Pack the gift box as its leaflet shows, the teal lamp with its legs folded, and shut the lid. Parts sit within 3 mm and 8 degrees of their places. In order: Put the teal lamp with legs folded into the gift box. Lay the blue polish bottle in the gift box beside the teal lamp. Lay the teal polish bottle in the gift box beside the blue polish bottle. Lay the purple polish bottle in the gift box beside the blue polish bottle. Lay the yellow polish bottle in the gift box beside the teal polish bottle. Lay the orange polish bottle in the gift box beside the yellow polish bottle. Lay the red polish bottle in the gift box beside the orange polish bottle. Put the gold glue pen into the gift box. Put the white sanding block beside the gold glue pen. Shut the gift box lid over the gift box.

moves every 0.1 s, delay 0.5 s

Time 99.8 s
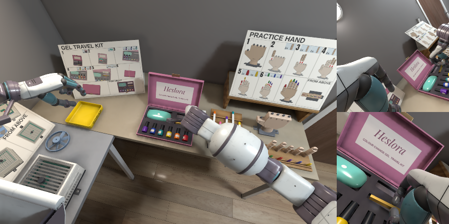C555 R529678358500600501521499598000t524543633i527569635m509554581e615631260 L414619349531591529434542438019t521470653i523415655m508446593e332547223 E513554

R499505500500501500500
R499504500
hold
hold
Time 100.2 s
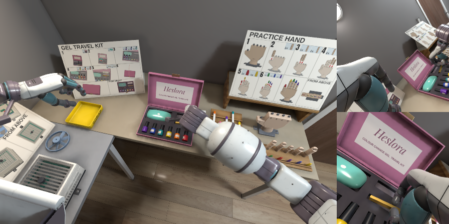C555 R528678358501600499523501597000t524543633i527569635m509554581e613631261 L414619349531591529434542438019t521470653i523415655m508446593e332547223 E513554

Rt500501499i500498499
R499500499t501500500i500499500
R499500498t500499500i500501500
R499500498t500499500
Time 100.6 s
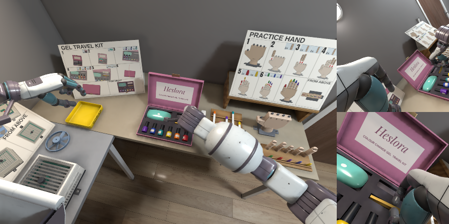C555 R527680358502600499524501597000t524543633i527569635m509554581e611632261 L414619349531591529434542438019t521470653i523415655m508446593e332547223 E513554

R500500498t500498500i500502500
R500500499
Rt500495500i499505499m500500501
Rt500497500i499508499m500500505
Rt500498500i499506499m500500508
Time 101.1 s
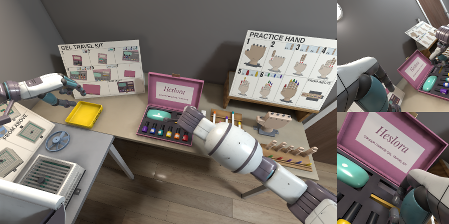C555 R527680358502600499524501597000t524542633i527570636m509554581e611632261 L414619349531591529434542438019t521470653i523415655m508446593e332547222 E513554

Ri500503500m500500508
R501499500t500501500m500500506
R502497500
R504494499m499500502
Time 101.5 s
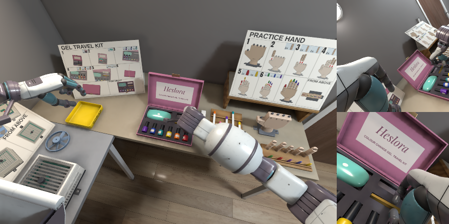C555 R527680357502600499524501597004t524539633i527573635m509554582e611632261 L414619349531591529434542438019t521470653i523415655m508446593e332547222 E513554

R505492499500499500500
R507491499501499500500
R508488498
R509486497500499500500
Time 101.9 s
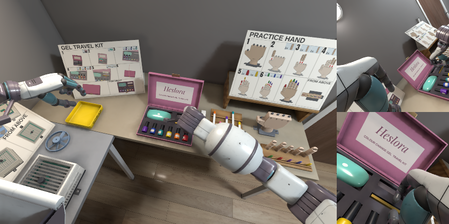C555 R527680357502600499524501597007t524539633i527578635m509554591e612632261 L414619349531591529434542438019t521470653i523415655m508446593e332547222 E513554

R510485498500499500500e513491500
R511484498501499500500
R511483498501499500500
R511483497
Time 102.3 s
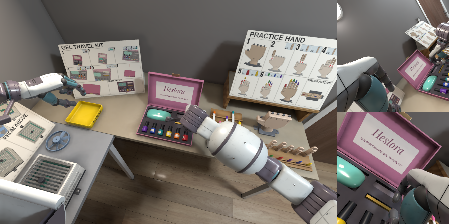C555 R530676357502600500523500597006t524539633i527578635m508554592e614631260 L414619349531591529434542438019t521470653i523415655m508446593e332547222 E513554

R511483498501499500500
R512483498
R512483497501499500500
R511483498t500496500i499503500
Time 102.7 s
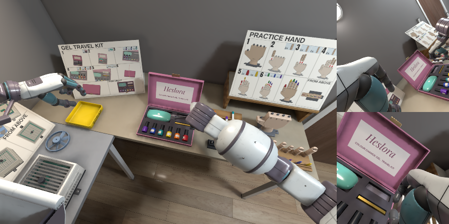C555 R535668356502600501522499598006t524539633i527578635m508554592e620627259 L414619349531591529434542438019t521470653i523415655m508446593e332547223 E513554

R512484499501499500500t500493500i499507500e513490499
R513489501501500501500t500490502i498510500e513491497
R514498505502503502500t500489501i498511500e509495494
R515504509502504502500t499489503i498511503e505498493
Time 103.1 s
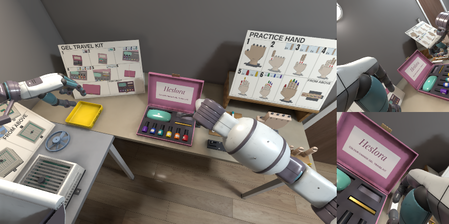C555 R539662355502600502521497598006t524539633i527578635m508554592e624625258 L414619349531591529434542438019t521470653i523415655m508446593e332547223 E513554

R516506509500504501500t496489509i497510509
R516505508497504501500t496489514i497510514
R515503507496503501500t499491515i498510516
R512503507496502500500t501489511i499507510
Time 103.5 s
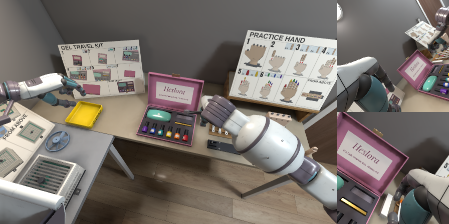C555 R545656356500600505522495597021t524530634i525588635m508554592e630621256 L414619349531591529434542438019t521470653i523415655m508446593e332547222 E513554

R508505508497500500500t503489505i500509504
R502505509498499500500t502490502i500510501
R498505510500498500500t500489500i500512500
R495506509t499488500i500511500
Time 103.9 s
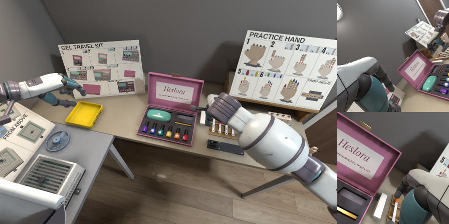C555 R551658359499600503527498596040t520517645i522600647m508554592e631620255 L414619349531591529434542438019t521470653i523415655m508446593e332547223 E513554

R495507508500498499500i500507500
R494506507500497499500t499495500
R494505507501498500500
R495506507501498500500
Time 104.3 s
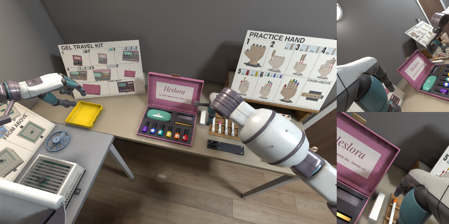C555 R554660363499600499526502596059t523504653i521613655m508554592e631619257 L414619349531591529434542438019t521470653i523415655m508446593e332547223 E513554

R495505506
R495504506501498500500
R496504505
R498503504500499500500
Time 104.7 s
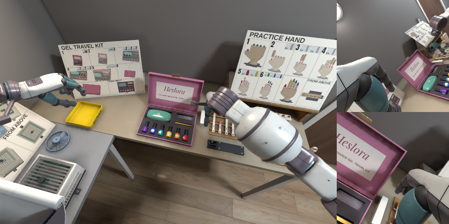C555 R551663367500600499523501597074t521494653i521622655m508554592e628620260 L414619349531591529434542438019t521470653i523415655m508446593e332547223 E513554

Re501498503
hold
hold
hold
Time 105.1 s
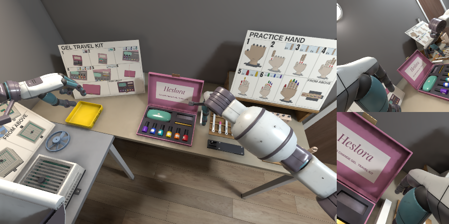C555 R549665369500600500520500598074t521494653i521622655m508554592e626621261 L414619349531591529434542438019t521470653i523415655m508446593e332547223 E513554

R500511500
R500521500
R500525500
R500520500501500500500t500501500i500498500
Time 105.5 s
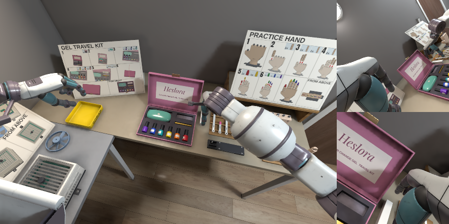C555 R549666369500600500520500598074t521494653i521622655m508554592e626621262 L414619349531591529434542438019t521470653i523415655m508446593e332547222 E513554

R499513500t500505500i500495500
R499505500t500508500i500492500
R500502500t500510500i500491500
R500503499i500495500
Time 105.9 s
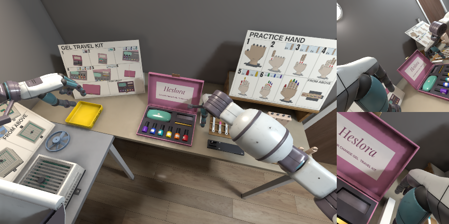C555 R549671370500600499520501598074t521494653i521622655m508554592e625622261 L414619349531591529434542438019t521470653i523415655m508446593e332547223 E513554

Rt500503500i500497500
R500501500t500499500
R500501500i500496500
Rt500503500
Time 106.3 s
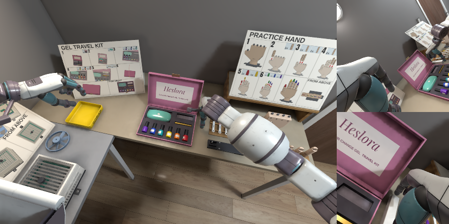C555 R549676370500600500520500598064t521500654i521615655m508554592e624624260 L414619349531591529434542438019t521470653i523415655m508446593e332547223 E513554

Rt500508500i501493500m501500497
Rt500513500i501490500m501500496
R501499500500499500500i501490501
R505489496500495499500t501513500i501487500m500500496e512490500
R510478491499490499500m500500496e523481497
R518474485499482499500m500500496e535472490
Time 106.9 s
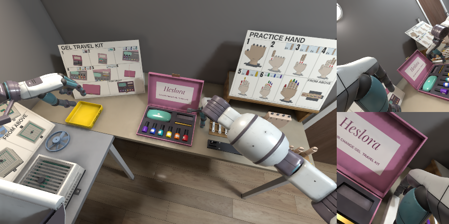C555 R549677370500600500520500598058t521504653i521610655m508554592e624624259 L414619349531591529434542438019t521470653i523415655m508446593e332547223 E513554

R523476480498476499500m500500496e542465484
R517478480498473500500e539464486
R505476485499472501500t500512500i500489500m500500496
R491478489499471501500
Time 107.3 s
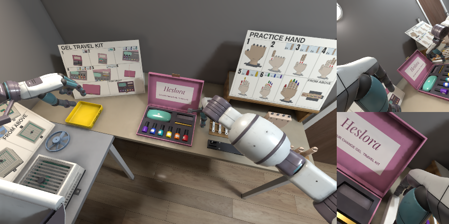C555 R549675369500600500517500599055t521506653i522609655m509554588e626623259 L414619349531591529434542438019t521470653i523415655m508446593e332547222 E513554

R480477493499471502500m500501497
R473479497499472503500t500511500i501490500
R469483501499472504500m500501498
R464492505499472506500t500510500
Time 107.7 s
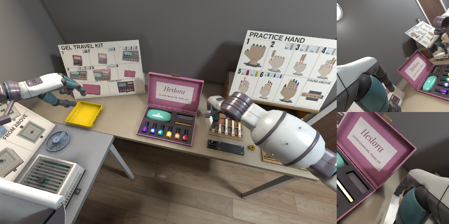C555 R557665362503600499485501599055t522506653i522609655m509554583e641609255 L414619350531591529434542438019t521470653i523415655m508446593e332547223 E513554

R461501510499473507500
R463513515500473506500t500509500i501491500
R467522519500474503500i501492501
R476527520501478500500
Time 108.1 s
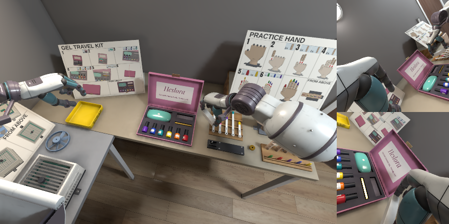C555 R548655358502600500441501581056t522506653i521609654m509555579e647599260 L414619349531591529434542438019t521470653i523415655m508446593e332547223 E513554

R484527519501481498500t500508501i500493501
R490525516501484496500t500508500i500490500
R492521513502487497500t501511500i501488500
R496512507501492498500t500513500i501487500
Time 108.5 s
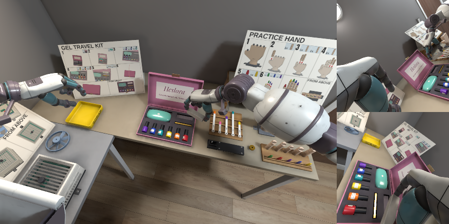C555 R532658362495600499414496551056t522505653i521609654m509556578e637600274 L414619349531591529434542438019t521470653i523415655m508446593e332547223 E513554

R499504502
Ri501489500
Rt501512500
R500501500
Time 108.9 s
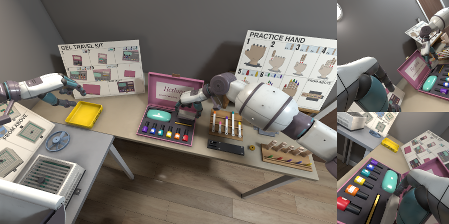C555 R526668369498600499404499528056t521506653i521609655m509556578e628603282 L414619349531591529434542438019t521470653i523415655m508446593e332547223 E513554

R499504500501501500500e501499500
R498508499t500510500i500491500
R498509499501501501500
R499508500t500509500
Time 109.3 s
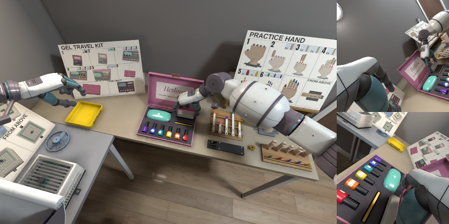C555 R525671371500600500402500521056t521506653i521609655m509556578e624603285 L414619349531591529434542438019t521470653i523415655m508446593e332547223 E513554

R500505500i501492501
Rt500506500i501494500
Rt500502500i500498500
Rt500499500i499500500
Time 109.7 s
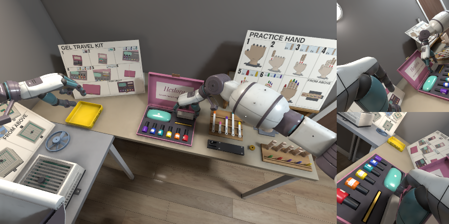C555 R525673371500600501403500522056t522506653i521609654m509556578e624604284 L414619349531591529434542438019t521470653i523415655m508446593e332547223 E513554

R501500500i500501500
Rt500499500
Rt500499500i500501500
Rt500497500i500503500
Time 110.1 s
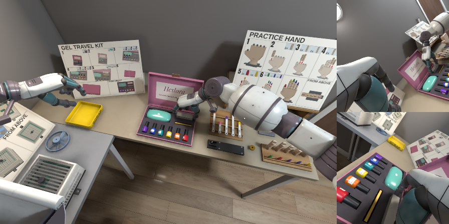C555 R524675371499600501403499523057t521505653i521610654m509556578e624605284 L414619349531591529434542438019t521470653i523415655m508446593e332547223 E513554

Rt500494500i500506500m500499504
Rt500496500m500499507
Ri500502500m500501509
Rm500500508
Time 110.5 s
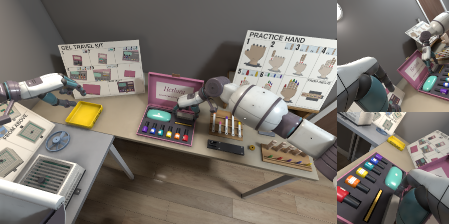C555 R525675371499600501403499523059t521504653i521611654m509556578e624605284 L414619349531591529434542438019t521470653i523415655m508446593e332547223 E513554

Rm500500507
Rm500499505
hold
Rt500501500
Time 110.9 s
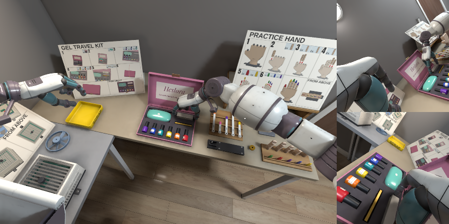C555 R525675371499600501403499523066t521499653i521617654m509554583e624605284 L414619349531591529434542438019t521470653i523415655m508446593e332547223 E513554

hold
hold
R500485500500503499500
R499469500499507499500t500504500i501498500
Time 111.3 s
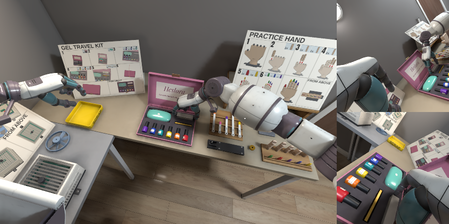C555 R525675371499600501403499523065t521499653i521616654m509554592e624605284 L414619349531591529434542438019t521470653i523415655m508446593e332547223 E513554

R496453503498513499500t500507500i501494500
R492448504497519498500t500510500i500491500
R489448507497524497500t500509499i500490499
R487455507497526497500t500510494i500489493
R485460508497527498500t502511487i502489488e493488516
R485461510497527498500t500504494i501495492
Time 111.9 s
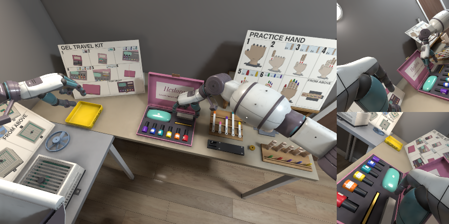C555 R524668371500600501404500527064t521501653i521616654m509554592e626602284 L414619349531591529434542438019t521470653i523415655m508446593e332547222 E513554

R487464513497526497500i501497493
R489468517497526497500t500501497
R493473526497526497500t501505494i500499500
R498479535497526497500t501508494i500497502m500500498
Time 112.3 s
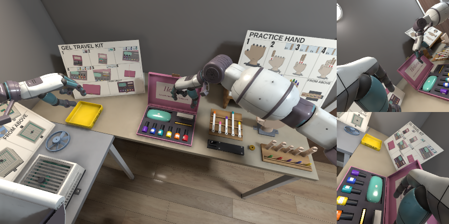C555 R520645373503600495421506561042t522515650i522601650m509554592e626595290 L414619349531591529434542438019t521470653i523415655m508446593e332547223 E513554

R503487540497523497500t500500499i500500499m500500501
R506493541498519497500t500498500e476488522
R506497535498516497500e480489518
R505498527499512498500e483491514
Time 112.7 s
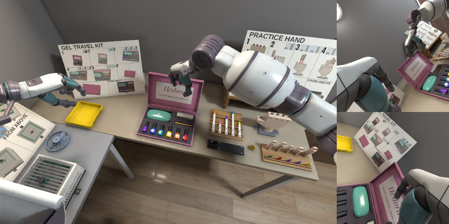C555 R515632378503599490447511584037t522517645i523596642m509554592e621592297 L414619349531591529434542438019t521470653i523415655m508446593e332547223 E513554

R503499515500506499500
hold
hold
R500501500
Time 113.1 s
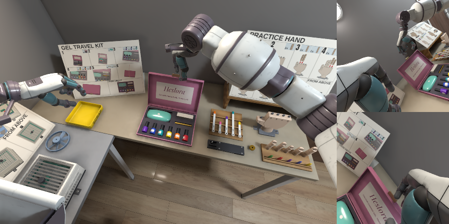C555 R515625396502599483482517597033t523521640i523595641m509554593e607586309 L414619349531591529434542438019t521470653i523415655m508446593e332547222 E513554

R500503500
R500514498
R500527496
R501535494
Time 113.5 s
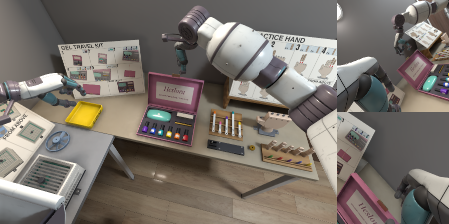C555 R516624401502598482491518598034t523520639i523596641m509554593e605584311 L414619349531591529434542438019t521470653i523415655m508446593e332547222 E513554

R501535493501501500500
R499524488503501500500
R496510483506500500500
R495498478509500500500e517507486
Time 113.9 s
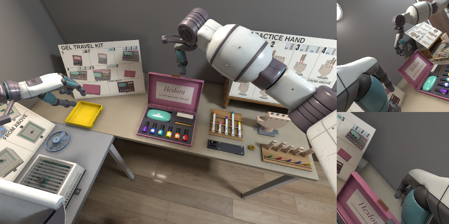C555 R516626401502598483490517598034t523520639i523596641m509554593e605586310 L414619349531591529434542438019t521470653i523415655m508446593e332547223 E513554

R494495473510500501500e519507484
R493493468512500501500
R492494463514500501500
R490500458514499501500
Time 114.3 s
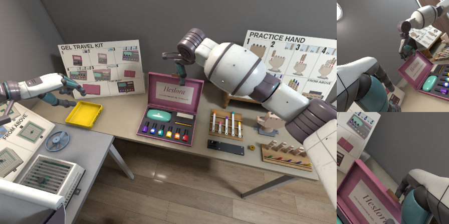C555 R516640397502599484491516598034t523520639i523596641m509554593e606593305 L414619349531591529434542438019t521470653i523415655m508446593e332547222 E513554

R489504456513499501500e512520475
R484510457513500501500e505523476
R479517460514500501500e498527476
R475523462513500501500e491530477
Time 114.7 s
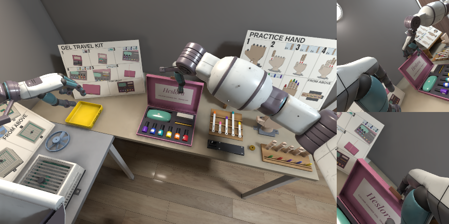C555 R514638387500600500491500600034t523520639i523596641m509554593e613597298 L414619349531591529434542438019t521470653i523415655m508446593e332547222 E513554

R474528464512500500500e488531477
R477534467510500500500m499500501e487531477
R482538470508500500500e489528476
R487539474506500500500e492524475
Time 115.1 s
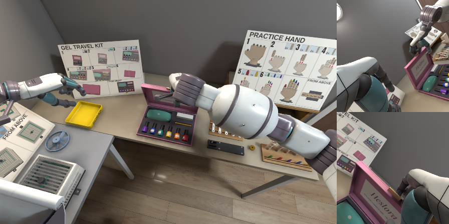C555 R509639369498598521491479597034t523520639i523596641m509554593e619606287 L414619349531591529434542438019t521470653i523415655m508446593e332547222 E513554

R491538477506500500500e494520476
R495535480505500500500e497516479
R497531484503500500500e498512483
R498524489502500500500e498509487
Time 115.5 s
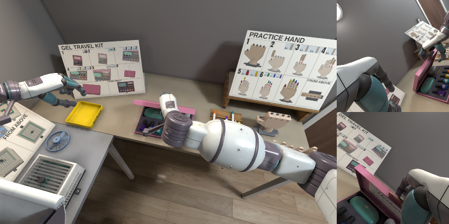C555 R498651353496592540492460591034t523520639i523596641m508554593e614622274 L414619349531591529434542438019t521470653i523415655m508446593e332547223 E513554

R498520492502500500500e498507489
R498518493e499506491
R499514494502500500500e499504493
R499510492
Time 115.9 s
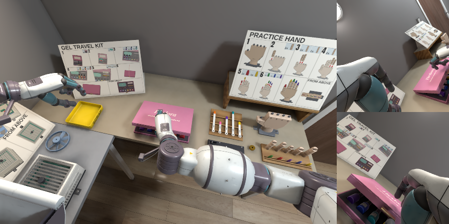C555 R495665344496588546492453588034t523520640i523596641m508554593e612628267 L414619349531591529434542438019t521470653i523415655m508446593e332547223 E513554

R498505491
R498503494
R499501498
hold
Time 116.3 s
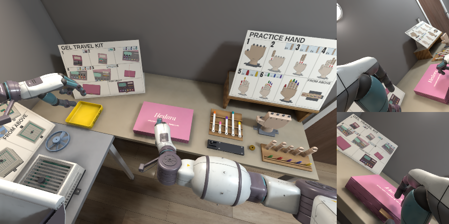C555 R494675340496587549492451587034t523520640i523596641m508554593e611632262 L414619349531591529434542438019t521470653i523415655m508446593e332547223 E513554

hold
R500486497
R501471495500499500500t499499503i499502503e507494504
R510461497499497500500t498495508i498505509e519485507
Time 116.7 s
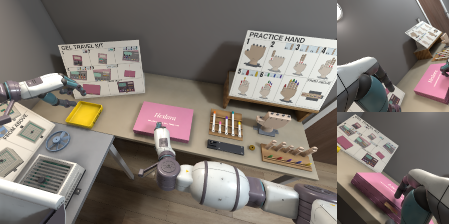C555 R494677338496586550492450586034t523520640i523596641m508554593e611633260 L414619350531591529434542438019t521470653i523415655m508446593e332547223 E513554

R523460500499495500500t499494511i499505512e532475506
R539463507498492500500t498492510i499509510e549462501
R551468512497490500500t499494506e561449495
R557471515497488500500t500495503i500505502e565440489
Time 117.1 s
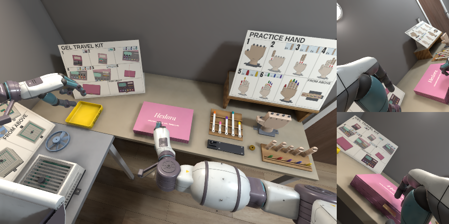C555 R494673336496586550492450586035t523520640i523596641m508554593e611633260 L414619349531591529434542438019t521470653i523415655m508446593e332547223 E513554

R558471515497488500500e562436484
R558471515497488500500t501498500e556434480
R557471515497488500500e549434476
R553473514497489500500e540438476
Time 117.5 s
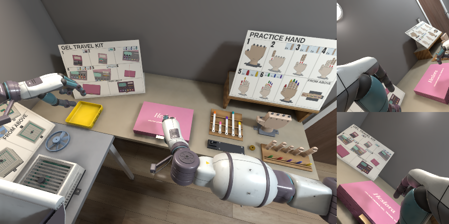C555 R509655338491588547482452586049t521511652i521607654m508554593e631616261 L414619349531591529434542438019t521470653i523415655m508446593e332547222 E513554

R548476513497490500500e532444478
R539481511498491500500e522456482
R529486508498494501500e515468487
R516493504499497501500
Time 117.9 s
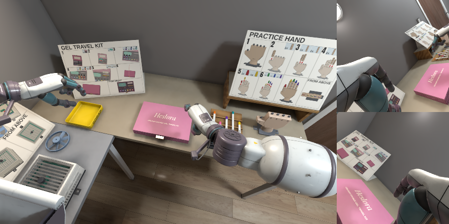C555 R533643345484589542466455583053t522508653i521608655m508554593e655589254 L414619349531591529434542438019t521470653i523415655m508446593e332547222 E513554

hold
hold
hold
R500500500
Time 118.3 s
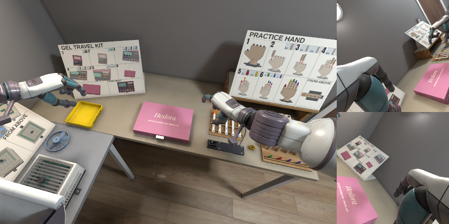C555 R549634349480590537456457579053t522508653i521608655m508554593e665570246 L414619349531591529434542438019t521470653i523415655m508446593e332547223 E513554

hold
hold
hold
hold
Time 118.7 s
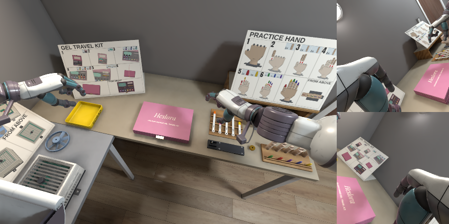C555 R550634349479590537456457579053t522508653i521608655m508554593e666569245 L414619349531591529434542438019t521470653i523415655m508446593e332547222 E513554

hold
hold
hold
hold
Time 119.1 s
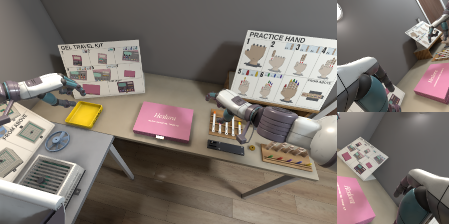C555 R550634349479590537456457579053t522508653i521608655m508554593e666569245 L414619349531591529434542438019t521470653i523415655m508446593e332547222 E513554

hold
